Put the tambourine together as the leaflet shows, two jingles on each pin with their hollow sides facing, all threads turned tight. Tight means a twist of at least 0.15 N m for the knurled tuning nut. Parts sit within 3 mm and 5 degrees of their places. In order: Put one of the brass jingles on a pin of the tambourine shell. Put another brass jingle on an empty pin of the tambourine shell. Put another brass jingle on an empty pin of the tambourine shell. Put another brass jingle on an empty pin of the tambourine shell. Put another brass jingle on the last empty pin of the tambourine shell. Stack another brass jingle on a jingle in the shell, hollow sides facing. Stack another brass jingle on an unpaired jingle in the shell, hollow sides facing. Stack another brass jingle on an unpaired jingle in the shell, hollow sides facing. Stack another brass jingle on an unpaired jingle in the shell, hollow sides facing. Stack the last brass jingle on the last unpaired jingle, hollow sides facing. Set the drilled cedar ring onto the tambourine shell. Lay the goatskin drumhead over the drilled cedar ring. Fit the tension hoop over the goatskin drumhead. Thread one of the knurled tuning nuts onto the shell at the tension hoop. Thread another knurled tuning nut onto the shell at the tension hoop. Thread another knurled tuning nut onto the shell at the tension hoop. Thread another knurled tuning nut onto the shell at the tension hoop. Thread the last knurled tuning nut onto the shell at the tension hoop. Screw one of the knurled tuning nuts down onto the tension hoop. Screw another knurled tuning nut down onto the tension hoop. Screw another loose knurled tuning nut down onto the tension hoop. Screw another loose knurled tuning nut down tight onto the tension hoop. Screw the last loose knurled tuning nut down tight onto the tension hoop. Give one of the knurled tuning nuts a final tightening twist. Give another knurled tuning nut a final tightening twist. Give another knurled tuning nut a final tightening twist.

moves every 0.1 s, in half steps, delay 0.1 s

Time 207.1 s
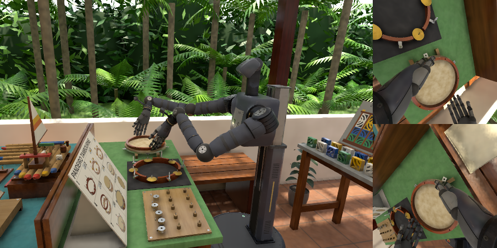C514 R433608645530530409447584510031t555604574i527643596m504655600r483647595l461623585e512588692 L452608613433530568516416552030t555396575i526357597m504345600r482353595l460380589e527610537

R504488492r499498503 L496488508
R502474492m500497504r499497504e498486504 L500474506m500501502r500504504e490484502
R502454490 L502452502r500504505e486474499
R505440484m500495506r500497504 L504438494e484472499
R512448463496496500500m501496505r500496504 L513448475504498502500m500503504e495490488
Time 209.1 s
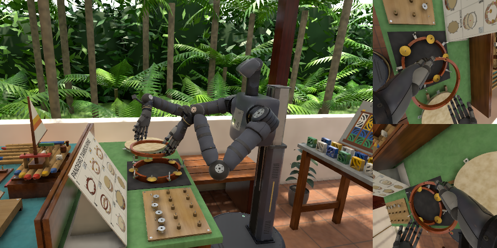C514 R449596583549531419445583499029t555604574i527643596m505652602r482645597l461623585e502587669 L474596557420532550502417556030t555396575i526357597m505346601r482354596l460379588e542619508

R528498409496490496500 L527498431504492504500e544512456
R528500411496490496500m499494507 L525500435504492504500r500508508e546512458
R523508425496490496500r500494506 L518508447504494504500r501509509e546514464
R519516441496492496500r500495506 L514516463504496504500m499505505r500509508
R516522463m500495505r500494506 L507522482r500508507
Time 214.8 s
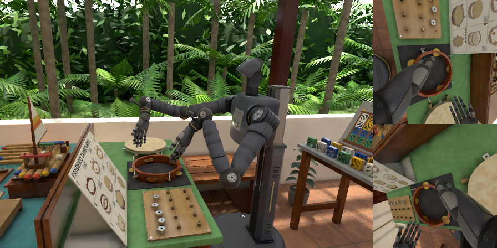C514 R449597574553529420446584495030t555604574i527643596m504653602r482644598l461623585e499586658 L481597545417529548502416554030t555396575i526357597m504346602r482355597l460380588e553625500

R478498591500510500500 L468500577500510500500e460492546
R478500591500508500500 L469500575500510500500e464492546
R478500593500508500500 L468500577500510500500l500498497e466490546
R478500595500510500500 L470500577500510500500e468490545
R478500593500510500500 L470500577502510500500e470488545
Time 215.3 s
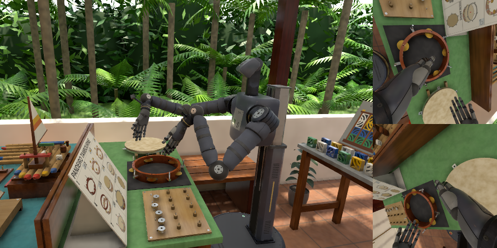C514 R443597600545529416446584500030t555604574i527643596m504653602r482645598l461623585e503587674 L472597567422530555507416554030t555396575i526357597m504346602r482355597l461380588e542622513

R478500591500510500500 L469500575500510500500
R478500591500510500500 L469500575500510500500
R478502593500508500500 L468498577500510500500
R478500593500508500500 L468500577500510500500e476480547
R478500591500510500500 L466500577500510500500e476476539
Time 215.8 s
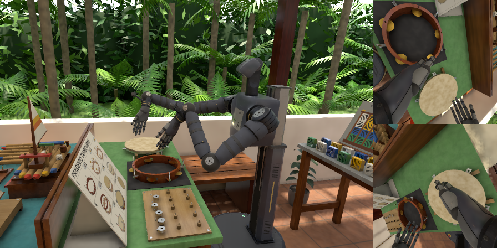C514 R436597625538529412446584505030t555604574i527643596m504653602r482645598l461623585e507585685 L464597588428530562511416553030t555396575i526357597m504346602r482355597l461380589e534618527

R478498589500510500500 L469500575500510500500e471464525
R480500583500508500500 L471500569500508500500e467456513
R485508569500508500500 L475506555502508500500e474460503
R488514551500506500500 L482514539502506500500e484474499
R493520528 L491520520e496492498
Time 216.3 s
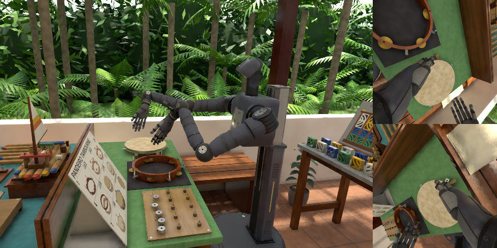C514 R431598647530529409447584509030t555604574i527643596m504653602r482645598l461623585e509581690 L456598607433529568516416552030t555396575i526357597m504346602r482355597l461380589e527609533

R498522508 L498522506
R500516500 L500516500
hold
L502500498
hold
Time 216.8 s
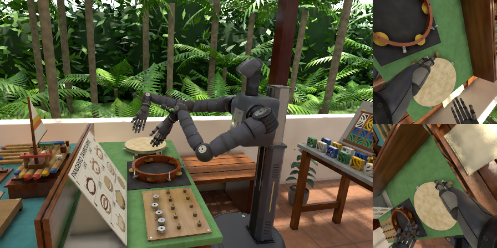C514 R430602650530529409447584509030t555604574i527643596m504653602r482645598l461623585e509581689 L455602609433529568516416551030t555396575i526357597m504346602r482355597l461380589e527608533

hold
L500500500
R500500500
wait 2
R502502500 L500502500
R502512500 L500510500
R502524500 L500522502
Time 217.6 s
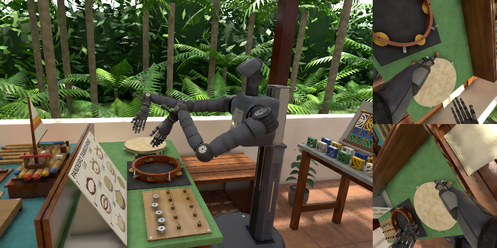C514 R430603650530529409447584509030t555604574i527643596m504653602r482645598l461623585e509582690 L455603609433529569516416551030t555396575i526357597m504346602r482355597l461380589e527609533

R500534500 L500534502
R500538500 L500540500
R500532500 L500532500
R502522500 L502520500
R502510498 L500510502
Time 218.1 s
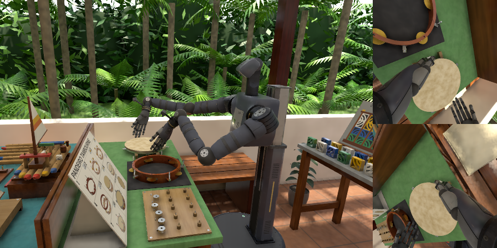C514 R430611650530529409447584509030t555604574i527643596m504653602r482645598l461623585e510586689 L455611609433529568516416551030t555396575i526357597m504346602r482355597l461380589e530613532

R504504494 L498504504
R506502490 L496502510
R509500488 L493500512
R509498488 L491498514
R507500488 L493498512
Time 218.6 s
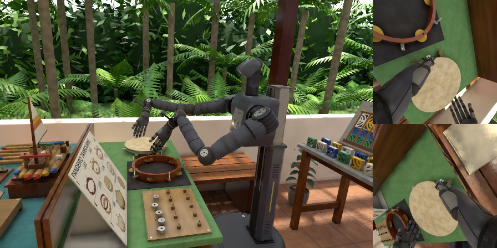C514 R432612647530529409447584509030t555604574i527643596m504653602r482645597l461623585e511588690 L454612611433529569516416551030t555396575i526357597m504346602r482355597l461380589e530613534

R507500488 L494500510m501500500
R507498488 L494498510m500502502r500502502
R504488490 L496486508r500503503
R502472492r499498503 L498472506502502502500r500503504e488482499
R502450494m500496504 L500450506m500504505r500502503e482472501
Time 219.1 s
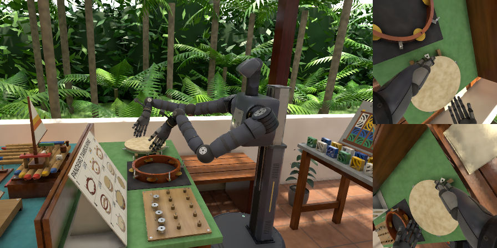C514 R433610646529530409446584511031t555604574i527643596m504656599r483648593l461623585e512588692 L452610612433531568515416553031t555396575i526357597m504344599r482352593l461380589e528611537

R504434490m500495505r500496505e492470502 L502434500m500505505r500503504e482468503
R509436472498496498500m500495506r500495506 L509434484504498502500m500505506r500505506
R514448453498494498500m500496505r500495506 L516446467504496502500m500505506r500506507
R517468429496492498500r500494507 L522468447504494502500r500506507
R520486413496490498500m500495506 L527488433504494502500m499506507r500506508e520530461
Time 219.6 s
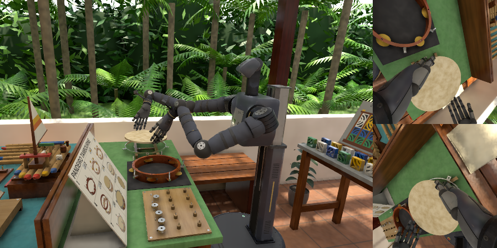C514 R434596640530531410446584510031t555604574i527643596m504655599r482647594l461623585e511583692 L455596607432531566514417553031t555396575i526357597m505345600r482353595l461380589e525605535

R524498405496488498500r500493508 L531498427504494502500r500507508e526538459
R524498405496488498500m500494507 L531498427504492502500m499506507r500506507e528534455
R524498405494488498500m500494507 L531498427504492504500r500505506e528530455
R526500405494490498500m500493507r500492508 L529498427504492504500m500506506r500505506
R526500405496490496500m500494507r501492508 L529498427504492504500m500507507r500505506
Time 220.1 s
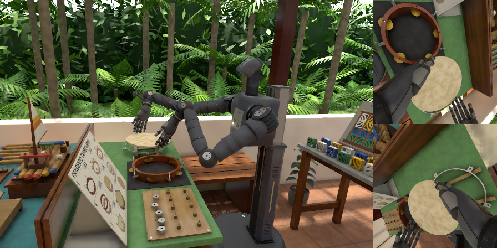C514 R440596615538531413445583505030t555604574i527643596m505654601r482646596l461623585e507586684 L464596584426531559509417555030t555396575i526357597m504346601r482353596l461380588e532613521

R526498405496488496500m499494507r501493508 L529498429504492504500r500506506
R527498403494488498500r501493508 L529498429504492504500
R529500403494488498500r500493508e482502455 L529498429506492504500m499507507
R529500403496488496500 L529498429506492504500r500507507
R529498403496488496500m499495506 L529498429504492504500m499507508r500508508
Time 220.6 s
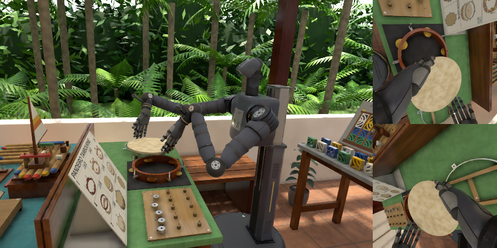C514 R445596595545531417444583501030t555604574i527643596m504654602r482645597l461623585e504587675 L472596565421531553504417555030t555396575i526357597m504346601r482354596l461379588e538617511

R529498403494488496500 L529498429504494504500m499508508e540512450
R529498403494488496500m499494506 L527498429504492504500m500507508r501508508e544510448
R529498403496490496500m500492508 L527498431504492504500r501508508e548510450
R530500405496490496500m500493507r501493507 L525498433506494504500m500506507r501507507e550510454
R528508419494490496500m500494505 L523506443506494506500e552514460
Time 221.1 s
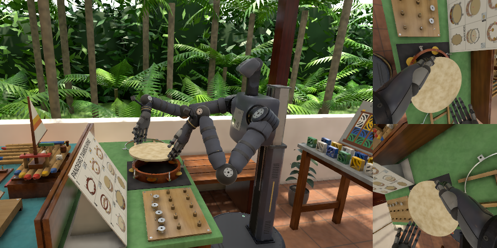C514 R451596571552532421445583497030t555604574i527643596m504653602r482645597l461623585e500586661 L480596544417532546499417556029t555396575i526357597m505347603r482356597l461379588e549619497

R523514435494492496500m499494505 L516514459504496506500m499506506r500507508
R516520459r500493508 L507520480m499505505
R511524480m499493507r500492508 L500522498
R508518490 L496516506m499506506
hold
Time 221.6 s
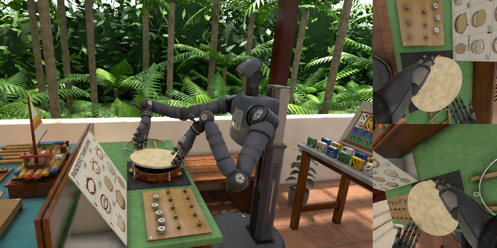C514 R453601561555532422445583495029t555604574i527643596m504653602r482645597l461623585e499587652 L484601535416532543497417556030t555396575i526357597m505347602r482355597l461379588e559622490

R510500490m499493507 L496500506
R510500490
hold
Rm499493507r501493507 Lm499505506r501508508
hold
Rm499494507
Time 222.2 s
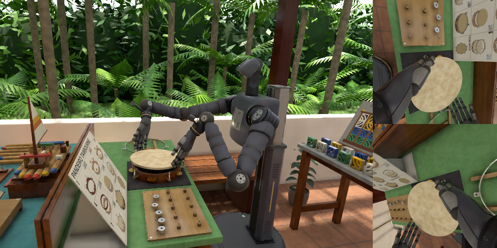C514 R453601561554532422444583495029t555604574i527643596m504652603r482644598l461623585e499588652 L484601535416532543497417556030t555396575i526357597m504347602r482355597l461379588e560622490

Lm499504505l500501501
Rm499494507 Lm499506505l499498497
Rm499496505 Lm499507507
R510500490496496494500 Lm499507506
R508500490496496492500m499496505 L494498506506500502500m499505505r501507507
